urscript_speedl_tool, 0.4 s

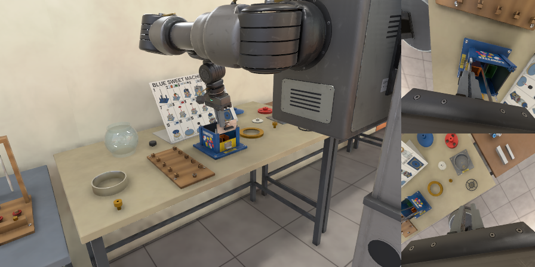R 475 114 1145, -4 98 20, 97 -1 23, 14. L 57 363 992, 12 99 8, -54 0 84, 3. Base. Camera 497, -2 37 93, 100 7 0

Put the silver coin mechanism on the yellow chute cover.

speedl(in_tool([0.000, 0.000, 0.000, 0.00, 0.00, 0.00]), a=5) # right
rq_move(223) # right
speedl(in_tool([0.008, -0.001, 0.054, 0.00, 0.00, 0.00]), a=5) # left
rq_move(255) # left
set_base([0.000, 0.000, 0.000])
